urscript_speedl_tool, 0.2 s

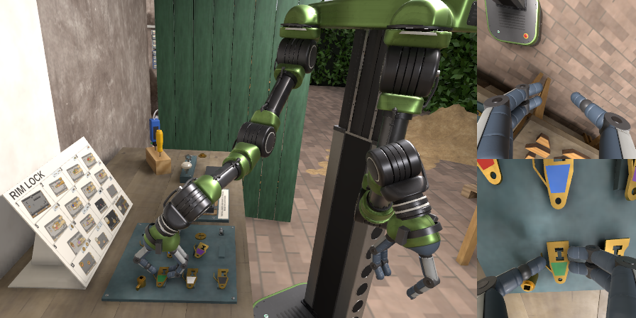R -170 608 671, -3 100 0, 100 3 2, 29, tips 0 -23 129, 12 23 130, -12 23 130. L 339 434 491, 0 100 0, 53 0 -85, 43, tips 0 31 145, 12 -29 146, -12 -30 146. Base. Camera 616, 2 37 93, 100 -6 0

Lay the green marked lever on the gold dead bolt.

speedl(in_tool([0.000, 0.001, -0.002, 0.00, 0.00, 0.00]), a=5) # right
rq_move(227) # right
set_thumb([0.000, 0.000, 0.000]) # right
set_index([0.000, -0.006, -0.001]) # right
set_middle([0.000, 0.000, 0.000]) # right
speedl(in_tool([0.000, 0.000, 0.000, 0.00, 0.00, 0.00]), a=5) # left
rq_move(168) # left
set_thumb([0.000, 0.000, 0.000]) # left
set_index([0.000, 0.000, 0.000]) # left
set_middle([0.000, 0.000, 0.000]) # left
set_base([0.000, 0.000, 0.00])
